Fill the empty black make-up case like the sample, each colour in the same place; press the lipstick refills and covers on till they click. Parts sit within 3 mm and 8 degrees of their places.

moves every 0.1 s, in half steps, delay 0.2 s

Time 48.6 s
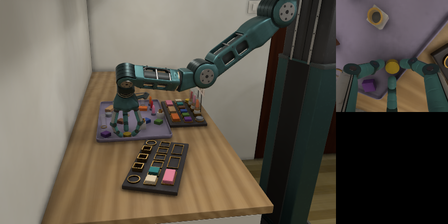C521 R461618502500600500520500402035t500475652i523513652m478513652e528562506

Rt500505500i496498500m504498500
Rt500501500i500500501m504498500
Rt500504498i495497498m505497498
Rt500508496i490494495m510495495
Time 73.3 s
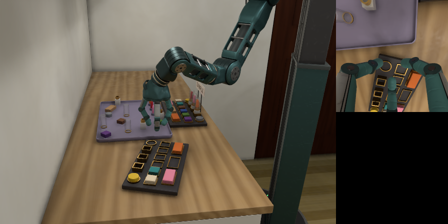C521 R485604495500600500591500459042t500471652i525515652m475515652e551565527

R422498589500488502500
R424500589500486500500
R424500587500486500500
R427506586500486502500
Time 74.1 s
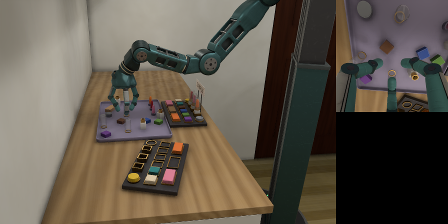C521 R455606529500600500597500477042t500471652i525515652m475515652e536560542

R495520507
R500510500
hold
hold
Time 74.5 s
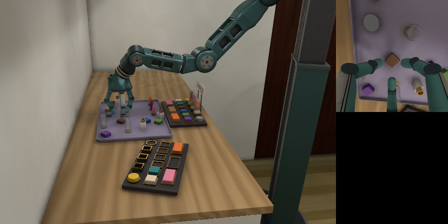C521 R452611533500600500598500479042t500471652i525515652m475515652e533559545

hold
R500514500
R500528498
R500532498
R500530500t500503500i498499500m501499500
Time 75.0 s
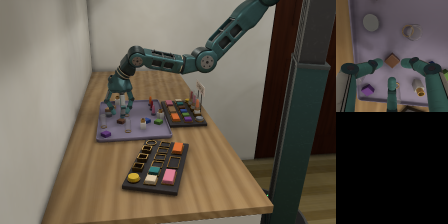C521 R452612533500600500598500479042t500471652i525515652m475515652e533559545

R500522500t500505500i497498500m503498500
R500512500t500505500
Rt500505500i497498500m503498500
Rt500505500i497498500m503498500
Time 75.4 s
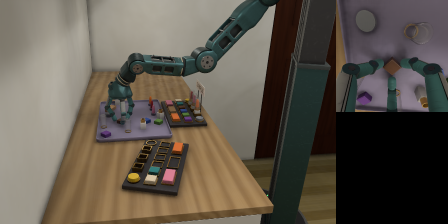C521 R452618533500600500598500479038t500474652i524514652m476514652e533559545

Rt500505500i496498500m503498500
Rt500501500i499500500m501500500
Rt500504497i494497497m506497497
Rt500509496i489494495m511494495
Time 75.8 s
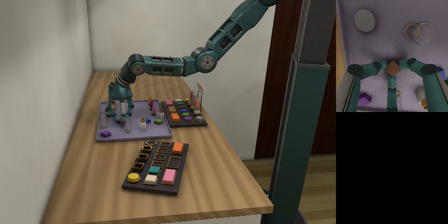C521 R452619533500600500598500479031t500479653i521512653m478512652e534559545

R500498500t500511495i487492494m513492494
R500484500
R500466500t500509496
R502442500
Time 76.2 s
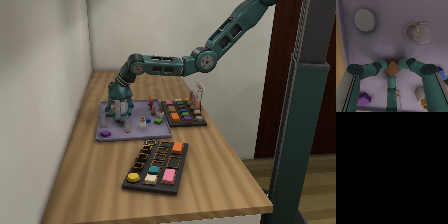C521 R452618533500600500598500479028t500480652i520512652m480512652e534559545

R505426493500498498500i487493494
R520432459500496498500
R535450421500492500500
R546474399500490500500
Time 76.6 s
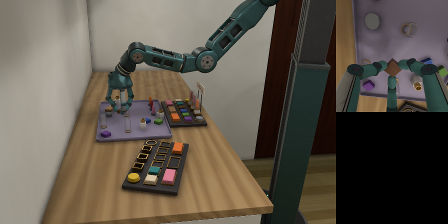C521 R453606532500600500598500480028t500480652i520512652m480512652e533559544

R551492394500490500500
R551504392500490498500
R551510392500490498500
R549510393500488500500
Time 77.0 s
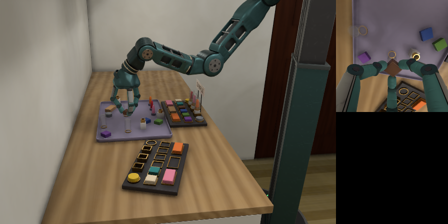C521 R463601511499600500599501487028t500480652i520512652m480512652e538560536

R551510394500488500500
R549510391498490500500
R549510391498490500500
R551510394500490500500
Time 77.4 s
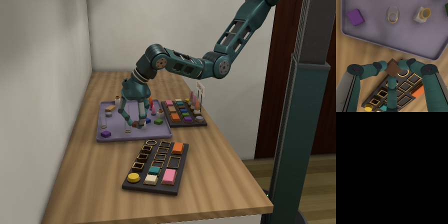C521 R475603485500600500600500495028t500480652i520512652m480512652e544559523

R551510394500490500500
R550510396498490500500
R545510403498492500500
R537514422500494500500
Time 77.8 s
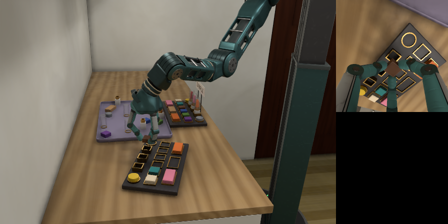C521 R484606464500600501600500502028t500480652i520512652m480512652e546555514

R528518440500496500500
R517520466
R504516489
R500510498
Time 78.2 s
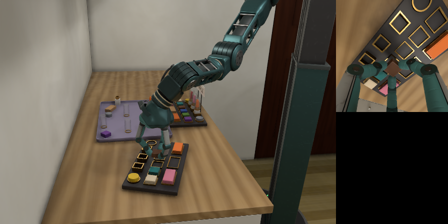C521 R491609449500600501600500506028t500480652i520512652m480512652e548547503

hold
hold
Ri487494494m513494495
R500502502i486494494m513494494
R500510502i486494494m513494494
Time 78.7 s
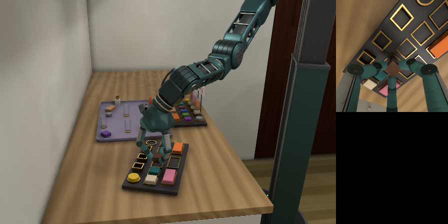C521 R491611448500600500600500506028t500480652i520512652m480512652e548545502

R500520502500502500500i486494494m513494494
R500520502i486494494m513494494
R500514500t500506498i490495496m510496496
R498508500t500502499i496498499m503498499
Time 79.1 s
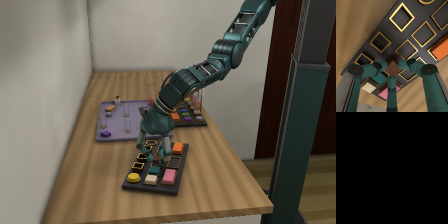C521 R492614448500600500600500505028t500480652i520512652m480512652e548544501

R498504500t500499500i501500500m499500500
R500502500t500499500
Rt500498500i501501500m499501500
Rt500498500i502501500m498501500
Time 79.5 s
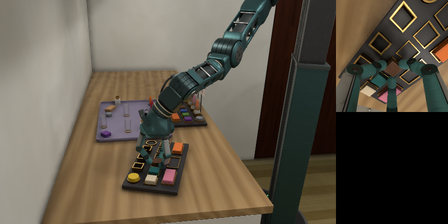C521 R491615448500600500600500505031t500478652i521512652m478512652e547543501

Rt500498500
Rt500497500
R500496500t500497500
R500484502t500497500
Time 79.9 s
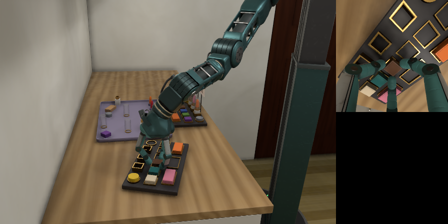C521 R491615448500600500600500505035t500476652i523513652m477513652e547543501

R499470508t500497500i502501500m499501500
R494468533
R488472563500498500500
R484482593t500499500
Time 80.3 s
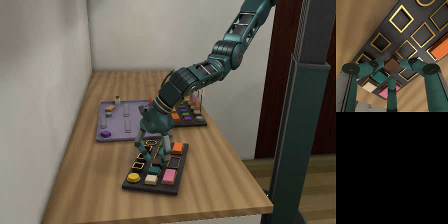C521 R491611449500600500600500505039t500472652i524514652m476514652e548545502

R481490608500498500500
R480496616
R480498616
R480500616
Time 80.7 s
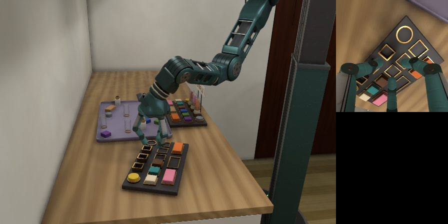C521 R488608469500600500600500507041t500471652i525515652m475514652e550559516

R480500616
R480498614
R480500614500504498500
R480500616
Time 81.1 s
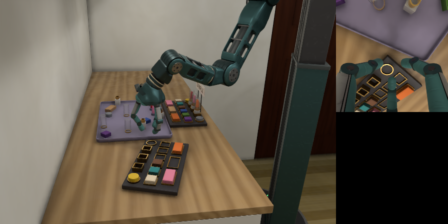C521 R484608494500600500600500507041t500471652i525515652m475514652e553568531

R480500614502506500500
R481500610502506500500
R482502605500506500500
R486506587
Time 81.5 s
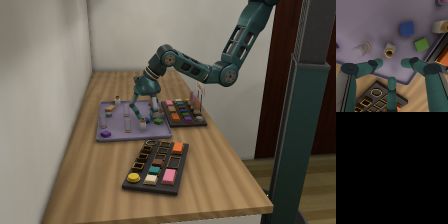C521 R480608519500600500600500503041t500471652i525515652m475514652e554572542

R490514565502504500500
R493516535
R497516514
R500510502
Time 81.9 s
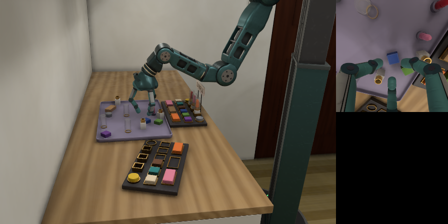C521 R477610536500600500600500500041t500471652i525515652m475514652e555573550

R500504500
hold
hold
R500512498
R498526498
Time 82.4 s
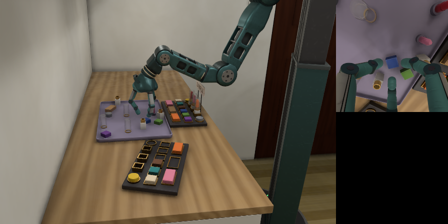C521 R476611537500600500600500500041t500471652i525515652m475514652e555574550

R500534498
R500530500t500502500i498499500m502499500
R500522500t500504500i496498500m504498500
R500512502t500504500
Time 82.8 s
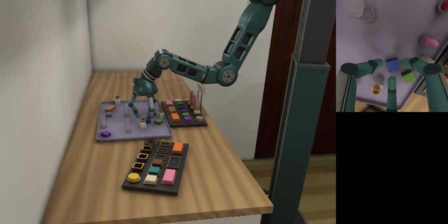C521 R476616536500600500600500500041t500471652i525515652m475514652e556574550

Rt500504500i496498500m504498500
R500500500t500504500i496498500m504498500
Rt500502500i496498500m501499500
Ri497499499m502499499
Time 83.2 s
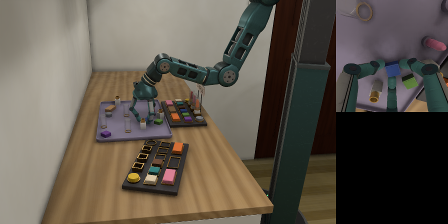C521 R476619536500600500600500500033t500475652i522512652m479512652e557574551

Rt500506497i493496496m508496496
Rt500510496i488493494m512493494
R500498500t500508497i491495496m509494496
R500482500t500507497
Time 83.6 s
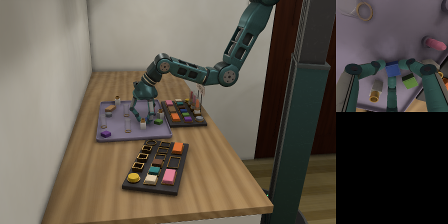C521 R476619536500600500600500500030t500477652i520511652m480511652e557574551

R500464498500498500500
R503446482500494500500
R507438461500490500500
R516452426500482500500
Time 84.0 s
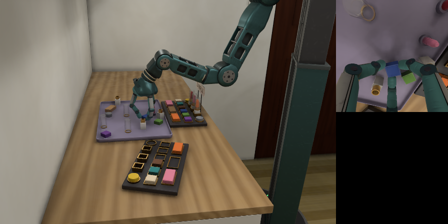C521 R477614536500600500600500501029t500477652i519511652m480511652e556574550

R522472394500472500500
R527488377500468500500
R528500375500468498500
R527504377498468498500
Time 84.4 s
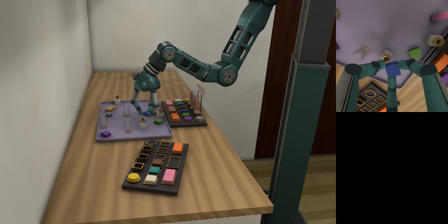C521 R480605518499600500599501517029t500477652i519511652m480511652e555572545

R525504377498470500500t500508497i490494496m510494496
R525504377498472500500t500509496i489493495m511493495
R527506377498472500500t500510496i488493494m512492494
R527506381498472500500m512492494
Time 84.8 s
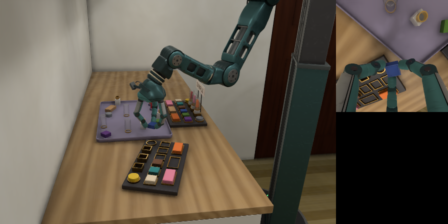C521 R486606492500600501592500539029t500477652i519511652m481511652e554570535

R526506387498476500500m512492494
R520510406498482502500m512492494
R515514430498486502500
R509518461
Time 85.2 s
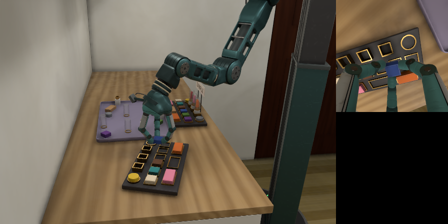C521 R491607467500600500583500555029t500477652i519511652m481511652e552564523

R503516486500496500500
R500510498t500507498i492495497m508494497
R500502502498500500500m508494497
Rt500507497m508494496
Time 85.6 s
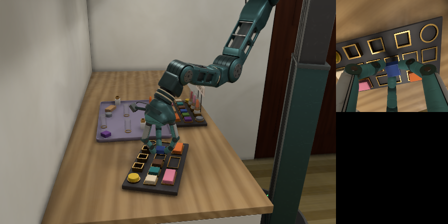C521 R493611459500600501580500560029t500477652i519511652m481511652e552561518

Ri492495496m508494496
R500502500i492495496m508494496
R500510500i492495496m508494496
R500520500m508494496
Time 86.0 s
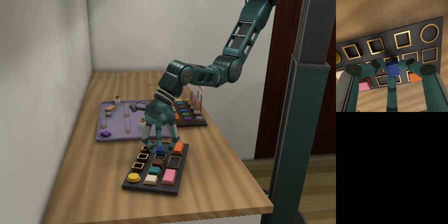C521 R493611459500600500580500560029t500477652i519511652m481511652e552561518

R500520502m508494496
R500516502t500506498i494496497m506495497
R500510500t500502499i498499499m502498499
R500506500t500499500i501500500m499500500
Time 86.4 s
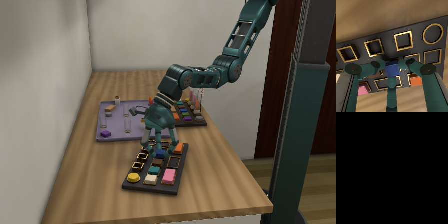C521 R493614459500600500580500560029t500477652i519511652m481511652e552561518

Rt500499500m499501500
Rt500498500i502501500m498501500
Rt500498500i502501500m498501500
hold
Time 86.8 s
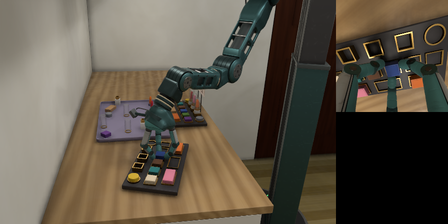C521 R493615459500600500580500560033t500475652i521512652m479512652e552561518

R500496500i502501500m498501500
R500482502500502500500
R500468508500504500500t500502500i498499500m502499500
R497464536500512500500t500504500i497498500m504498500
